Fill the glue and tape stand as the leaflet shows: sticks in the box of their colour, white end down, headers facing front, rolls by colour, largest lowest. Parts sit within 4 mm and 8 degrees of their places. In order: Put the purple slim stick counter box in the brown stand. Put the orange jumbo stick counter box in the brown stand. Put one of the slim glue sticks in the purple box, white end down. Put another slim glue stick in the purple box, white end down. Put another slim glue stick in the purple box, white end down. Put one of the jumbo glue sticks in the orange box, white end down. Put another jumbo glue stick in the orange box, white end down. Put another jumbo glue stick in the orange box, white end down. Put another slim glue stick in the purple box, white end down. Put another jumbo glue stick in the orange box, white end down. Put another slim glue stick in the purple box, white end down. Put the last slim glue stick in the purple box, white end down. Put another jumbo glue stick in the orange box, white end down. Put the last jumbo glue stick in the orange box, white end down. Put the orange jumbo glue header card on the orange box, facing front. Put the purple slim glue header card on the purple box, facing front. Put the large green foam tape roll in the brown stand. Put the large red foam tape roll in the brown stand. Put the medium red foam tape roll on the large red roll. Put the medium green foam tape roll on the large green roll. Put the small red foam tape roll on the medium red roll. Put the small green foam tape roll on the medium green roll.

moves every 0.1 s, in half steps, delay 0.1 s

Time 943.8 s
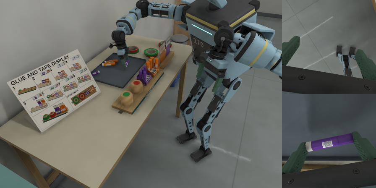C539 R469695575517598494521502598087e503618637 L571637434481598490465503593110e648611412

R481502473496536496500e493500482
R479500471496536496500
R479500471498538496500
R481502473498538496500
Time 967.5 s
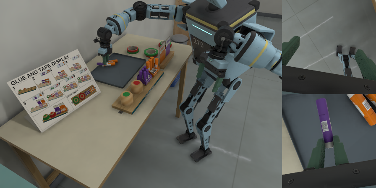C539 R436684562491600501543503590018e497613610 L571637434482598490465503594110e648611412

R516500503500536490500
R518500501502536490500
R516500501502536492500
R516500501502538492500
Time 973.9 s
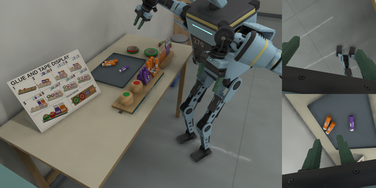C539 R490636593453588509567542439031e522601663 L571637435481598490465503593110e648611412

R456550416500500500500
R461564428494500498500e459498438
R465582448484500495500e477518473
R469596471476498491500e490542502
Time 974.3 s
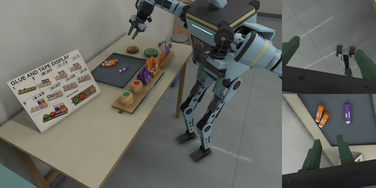C539 R481646576452587510567544440031e511598647 L571637434481598490465503593110e648611412

R476604493473498487500e503556528
R482604509471498487500e516560545
R487604519469496487500e529558559
R489598525469496487500
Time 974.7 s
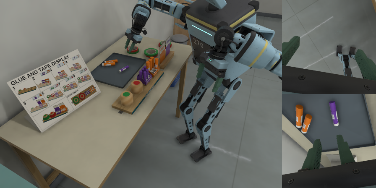C539 R475668573459591493570526433031e511608651 L571638434482598490465503594110e648612412

R493592528471498487500
R495580526475498487500
R497556520482498491500
R499534512488498495500
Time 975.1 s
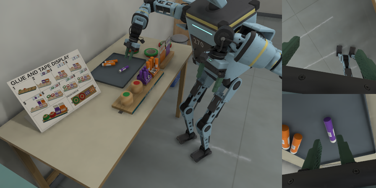C539 R473688578468591473573505432031e518618661 L571637434481598490465503593110e648611412

R498516506494500498500
hold
hold
R498502496496500504500
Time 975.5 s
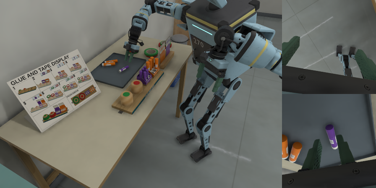C539 R473692580470590468573500432031e520620663 L571637434481598490465503593110e648611412

R496506492490500508500
R496510490488500511500
R496510490487500513500
R496510490485500513500
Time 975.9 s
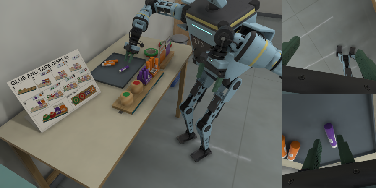C539 R472693578465586463573500432031e521621664 L571637434481598490465503593110e648611412

R494512490487500513500
R494520492488500511500
R496528492490500508500
R500532496
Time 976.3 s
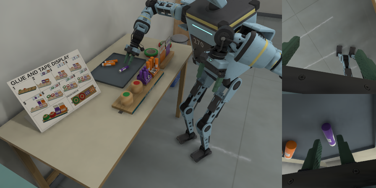C539 R471696577457579455573500431031e522623665 L571637434481598490465503593110e648611412

R500530498498500502500
R500518500
hold
hold
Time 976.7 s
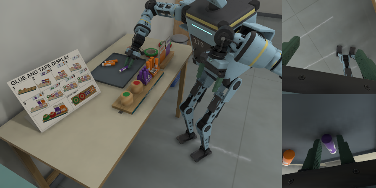C539 R470702576456576453573500431031e521626664 L571637434481598490465503593110e648611412

R500500500500500500496
hold
R500500500500500500496
hold
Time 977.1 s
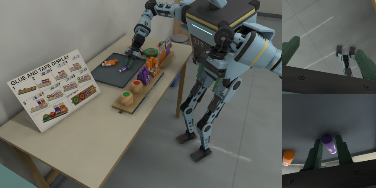C539 R470702576456576453573500431027e521626664 L571637434481598490465503593110e648611412

R500500500500500500496
hold
R500500500500500500496
hold
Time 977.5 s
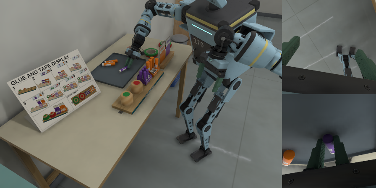C539 R470702576456576453573500431019e521626664 L571637434481598490465503593110e648611412

hold
hold
R500480502
R498456500500498500506e509478512
R496432492504496504500
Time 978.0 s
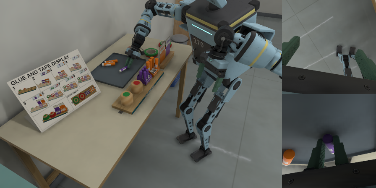C539 R470701576456576453573500431018e521625665 L571637434482598490465503593110e648611412

R489416482508492508500
R483408471513484511500
R476408461515480515500
R478412455517478519500
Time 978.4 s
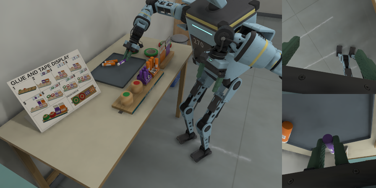C539 R468683573455576454577508437017e521620665 L571637434481598490465503593110e648611412

R484416457519476519500
R490424458521476519500e474464467
R496436458519476519500e476462465
R502446460519476519500
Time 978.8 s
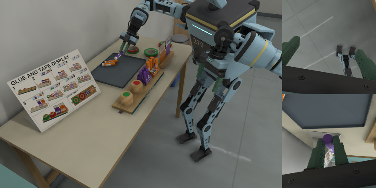C539 R465665563452576457585527454017e516613658 L571637434482598490465503593110e648611412

R506454462521476519500
R510462463521476519500
R512466463521476519500
R516470463521476519500
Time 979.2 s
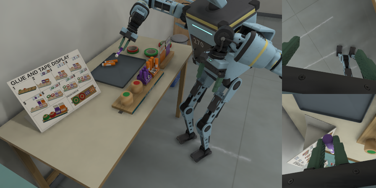C539 R466655555449575459586546476017e511607651 L571637434482598490465503593110e648611412

R518476465521476517500
R520480465521476517500
R524482467521476517500e490472462
R526486467521476517500e490472460
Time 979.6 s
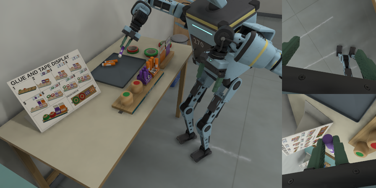C539 R470649547445574462581559500017e508601643 L571637434482598490465503593110e648611412

R528490467523476517500e490474460
R528492467523476517500e492470460
R531496469523476517500
R533496468523476517500
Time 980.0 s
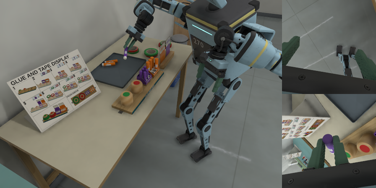C539 R476647540442574464570567525017e506595635 L571638434482598490465503593110e648611412

R533500470523478517500
R533498470523478515500
R535500470525476515500
R535502472525476515500
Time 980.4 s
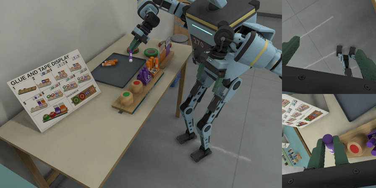C539 R483646533439572467555568548017e505590625 L571637434482598490465503593110e648611412

R535504474523478515500
R533506476523478515500
R535506478525478515500e508474450
R537508480525478515500e510474447
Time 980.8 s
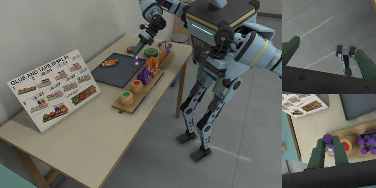C539 R491647528437571469536563569017e505585614 L571637434482598490465503593110e648611412

R537510482527478515500e510476449
R535510486525478515500
R537516488525478513500
R538516492527478515500
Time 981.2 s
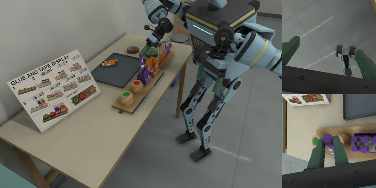C539 R499649524433569472517550585017e507580603 L571638434482598490465503593110e648611412

R538520494527478515500
R540522498527478513500
R540526502527478513500
R540530508527480513500
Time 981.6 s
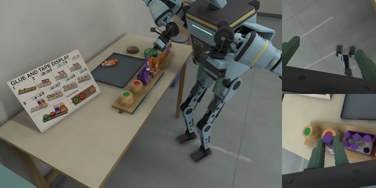C539 R507654523431567474497533594017e510578592 L571637434482598490465503593110e648611412

R543534514527480513500
R539540522527478513500
R531548529527480511500e514508451
R500552536520486507500
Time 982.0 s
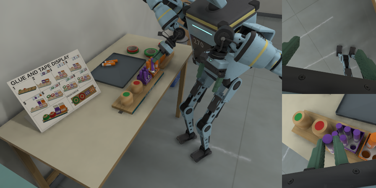C539 R516661526428565477479511597017e513578580 L571637434481598490465503593110e648611412

R468552538512492503500
R459540532504496502500
R469526521
R484510509
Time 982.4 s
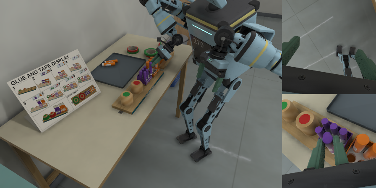C539 R512672533427565478471500596017e511582580 L571637434482598490465503593110e648611412

R496502502
R500500500
hold
hold
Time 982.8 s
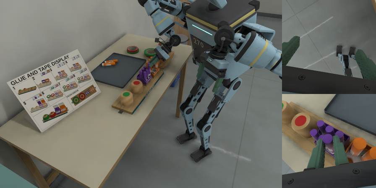C539 R510673534427564478471500596017e510583581 L571637434481598490465503593110e648611412

R500508502502500500500
R500514504
R498514504
R498510502
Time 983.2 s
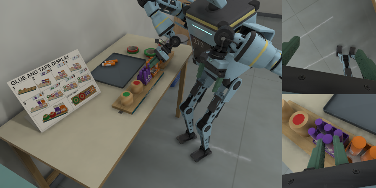C539 R510675535427565478471500596017e509585580 L571637434481598490465503593110e648611412

R500508500
R502508500e492520500
R500508500e484526505
R500508500e486524507
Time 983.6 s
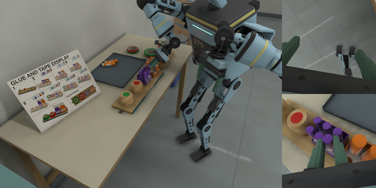C539 R510677535427565479471499596017e508587580 L571637434481598490465503593110e648611412

R500506500e492516506
hold
hold
hold
